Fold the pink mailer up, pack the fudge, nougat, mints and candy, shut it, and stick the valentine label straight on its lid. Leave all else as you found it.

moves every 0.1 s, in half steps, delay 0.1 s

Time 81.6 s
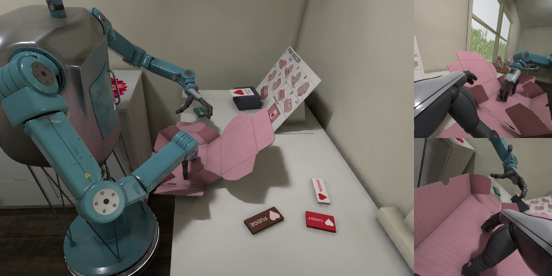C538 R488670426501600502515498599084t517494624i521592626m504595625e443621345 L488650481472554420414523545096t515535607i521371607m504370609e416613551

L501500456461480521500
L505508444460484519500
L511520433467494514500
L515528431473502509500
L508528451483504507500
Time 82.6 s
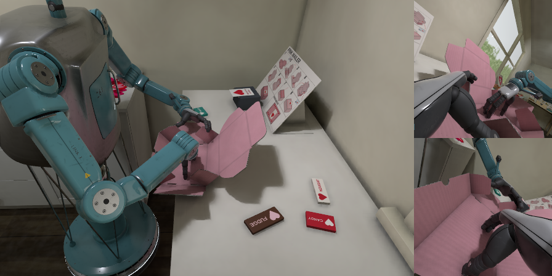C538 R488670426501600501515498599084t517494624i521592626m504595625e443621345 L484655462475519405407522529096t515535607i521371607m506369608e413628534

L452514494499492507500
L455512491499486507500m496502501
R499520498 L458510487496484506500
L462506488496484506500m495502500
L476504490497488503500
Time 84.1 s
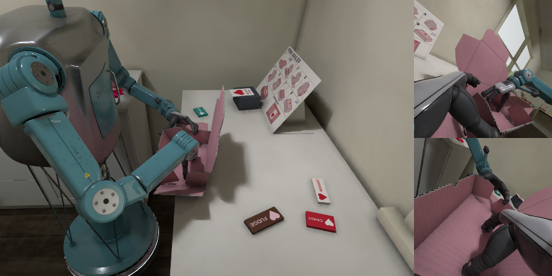C538 R488670426501600501515498599084t517494624i521592626m504595625e443621346 L476657460486516402404522517096t516529613i521381616m507379615e398629534

L521504504500500500500t499496502
L516504502
Lt500496502i500502502m496502502
Lt500497502i500503502m496502502
Lt500495503i500503502m496503502
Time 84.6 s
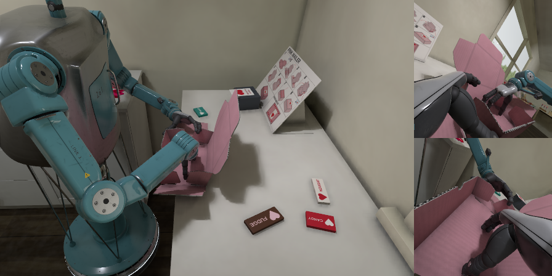C538 R488670426501600501515498599084t517494624i521592626m504595625e443621346 L478656460487516402404524517096t516525615i521385618m508382618e400630533

Lt500494503i500504502m496504502
Lt500493503i500504502m496504502
Lt500492503i500505502m496504502
Lt500492503i500505502m496503502
R497518499 L504510500t500492503i500505502m496503502
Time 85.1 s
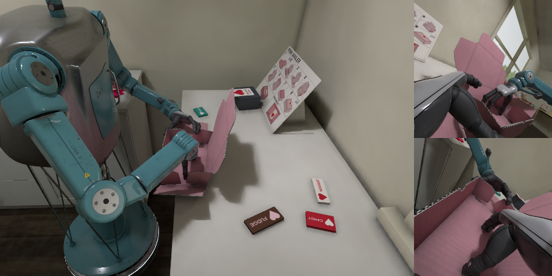C538 R488670426501600501515498599084t517494624i521592626m504595625e443621346 L478656460487517402404524517096t516518619i521392621m508387620e400630533

L504514500t500492503i500504502m496503501
R502518499496500512500 L504514500t500492503i500504502m496504501
R504516498496500528500 L505514502t499491503i499505502m496504502
R506516500497500538500t499503500 Lt499488504i499509504m495508504
R506518498496500543500 L505514502t499492503i500505503m495505504
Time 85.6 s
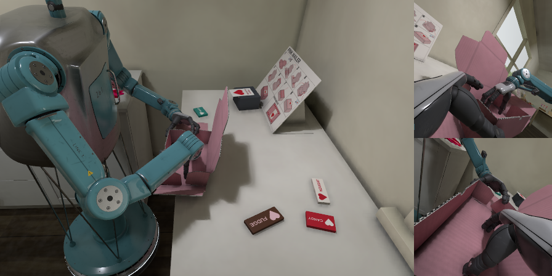C538 R489670427487599502515500599082t516497625i521595625m504594623e447620349 L478657460487516402405524517096t516508623i521400625m509394624e401630532

R505520496496500543500 L505516502t499498501i500501501m495502502
R504520494494498544500t500499500i500501500m500504503 Lm495500501
R503502501499500498500m500505503 L503502501500500500500t499502500
Rm499505504 Lt499496502i500503500m494505500
R496504500m498507503
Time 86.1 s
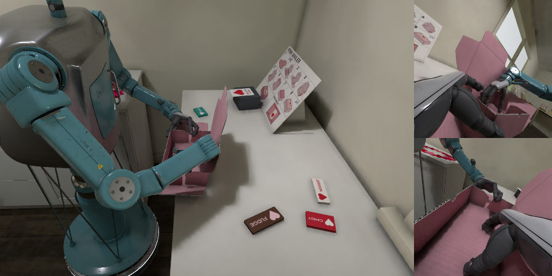C538 R490669427475597505516498599084t515497624i521596625m505595626e450620351 L478657460487517402405526517094t516509624i521402627m507399626e400631532

hold
Rm499505500
L504504498t500496501
R500510500 Lt500497501i500499500
R497518499493498509500m499505500 L506508500i500498499m498500499
R494526496489498515500m499506500 L507510501t500498500
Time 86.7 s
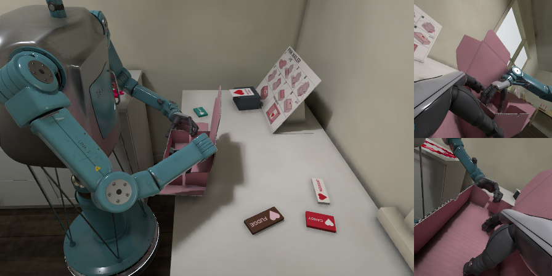C538 R490669427474596505516499599084t515497624i521597625m504596625e450619352 L478658460486516402405526518091t515509624i521404626m506402626e401630532

R491524495487498501500m499506500 L507512501t500498501m498499500
R485524495490498480500 L507514501i500499500
R483522496491500469500 L505514502t499499500
R486520497491500469500m499504502 L505514502
R490518498492498482500
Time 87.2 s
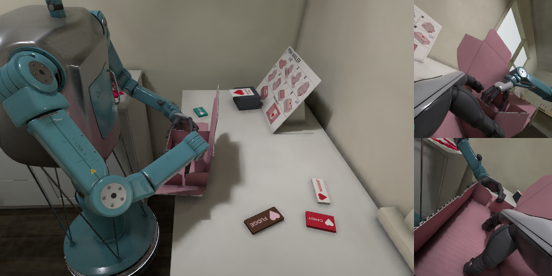C538 R489670426492600502516499599086t515497624i521597625m503598624e446620347 L478658460486516402405526518091t516508624i521403626m509402626e401631531

R495516498m500503502 Li500499500
hold
R497516499493500503500m501502502
hold
hold
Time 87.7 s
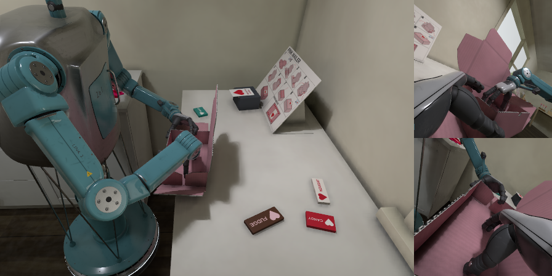C538 R489670426496600502516499599085t516497624i521597625m504598625e445620346 L478659460487516402405527518092t516509624i522402626m509403626e401631531

Rm501502501
R497492497t500505500i500494500m501496500 L507512501
R495452493494502502500t500511500i500489500m500489500 L507514501
R497410493495506498500t499511500i500488500 L505512502i500502500
R495392489496508495500t499511500i500488500m500489500 L499510503m497501500
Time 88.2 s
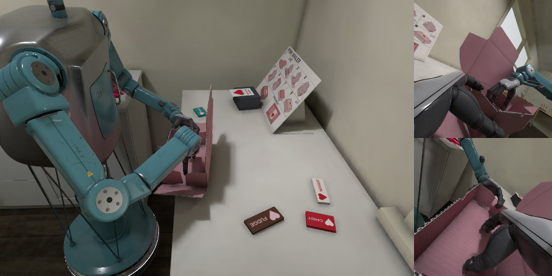C538 R488660425497600500518501598067t515506625i521586625m504589625e446618344 L479660460487516402405526517092t516508624i521402626m507400625e401631530

R494402474500506496500t500511500i500490500m500488500 L499512503
R493424447507504495500i500495500m500493500 L501514502
R490448420514502496500t500502500i500497500m500495500 L500516500
R487470401518500497500t500498500i500499500m500499500 L500516500
R488482392518500497500t500507499i500493499m500496499
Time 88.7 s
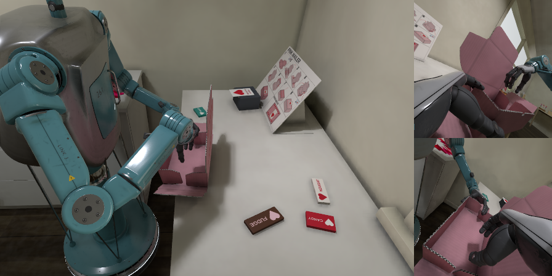C538 R485642410501600507521493597048t515515625i521577625m504578626e440609327 L479661460487516402405527517092t516508624i522404626m509399625e402632529

R487486391518500497500t500502500i500499500m500498500 L501516502
R487490391521500498500t500507499i500496499m500497499 L501516502
R489494390523498497500t500499500i500503500m500500501 L501516502
R492504388526498495500m500501500e428434452 L501516502
R499514388533496495500m500501500 L501518502
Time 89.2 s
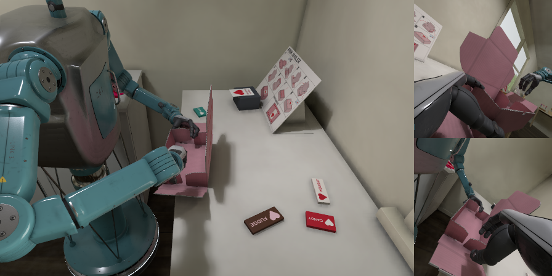C538 R482639383505596527520473594042t515519624i521575625m504576626e419590308 L479661460487517402406528517092t516508624i522404626m510399625e402632529

R500524387536496493500
R500526387536496493500t500499500
R498522412528498495500
R499514457516498498500
L501518502
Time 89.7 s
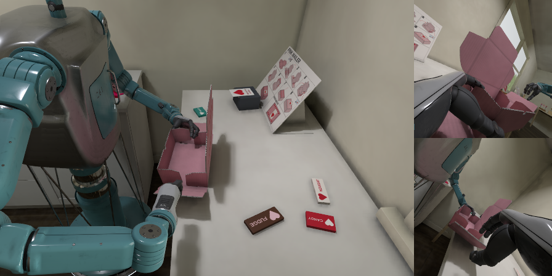C538 R482643361509586551515449584044t515518624i521576625m504576625e411593308 L479661460487517402406528517092t516508624i522404626m511399625e402632529

hold
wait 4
R503502501
hold
hold
hold
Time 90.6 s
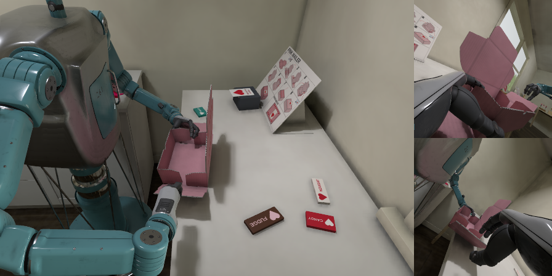C538 R482644361509585551515448584044t515518624i521576625m504576625e411595309 L479662460487517402406529517092t516508624i522404626m511399625e402632528

R505492543484504504500t500494500i500506500m500506500
R506484586471506508500t500488500i500512500m500511500
R507478610464508508500t500484500i500516500m500516500
R507478610466508506500t500485500i500515500m500515500
R509486609470506506500t500490500i500509500
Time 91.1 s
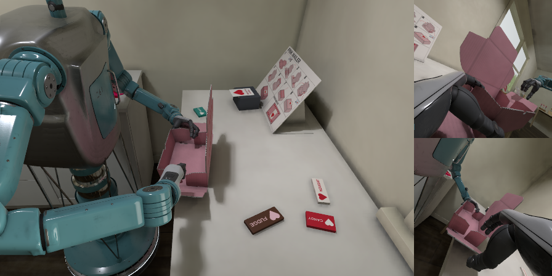C538 R482641379505595530521470593076t515502624i521593625m504593625e418589307 L479662460487517402406529517092t516508624i522404626m511399625e402632528

R513494609474504505500
R518506610476504504500
R520512609480502504500
R519516607482502503500
R518518605482500503500
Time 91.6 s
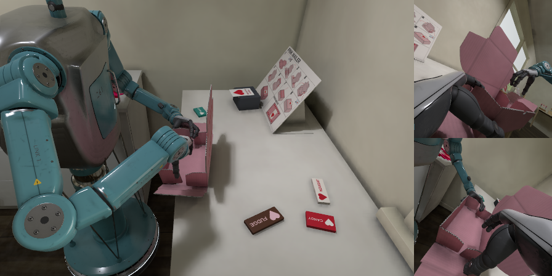C538 R486642407502600509524491597085t515497624i521597625m504597625e437606323 L479662460487517402406529517092t516508624i522404626m511398625e402632528

R519530596482500503500
R517548582486500504500
R513574551492500501500
R507592523
R505588507500500500500
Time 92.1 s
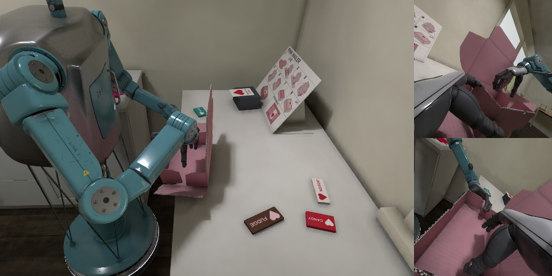C538 R489657423499600498524502597085t515497624i521597625m504597625e447616341 L479662460487517402406529517092t516508624i522404626m511398625e402632528

R504572500
R502556499
R502546499
R502528499
hold
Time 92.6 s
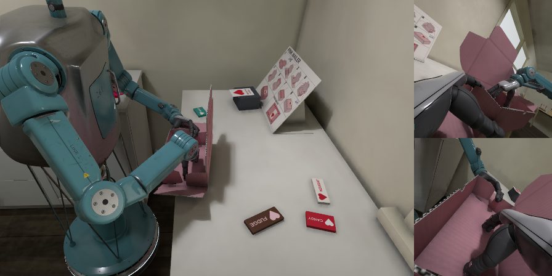C538 R489670424500600500524500597085t515497624i521597625m504596625e444619343 L479662460487517402406529517092t516508624i522404626m511398625e402632528

L503516501
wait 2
R501512497m500502501
R501516497
R501518497m500502502
R501520497
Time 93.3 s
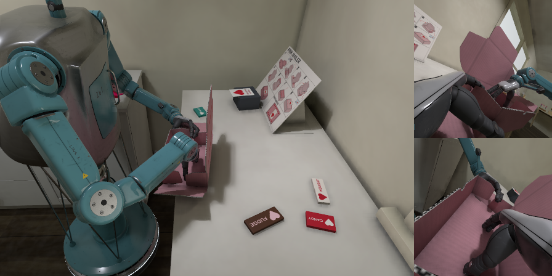C538 R490670424500600501525499597085t515496624i521597625m504595624e443620343 L479662460487517402406529517092t516508624i522404626m511398625e402632528

Rm499504502
R498522496
Rt500502500m499505502
Rm499506502
Rt500503501m499507502
L503514501
R500524496m499508502 L504502500
Rt500504500m499508501 L507490501
R500522496m499509501 L510486502500502511500
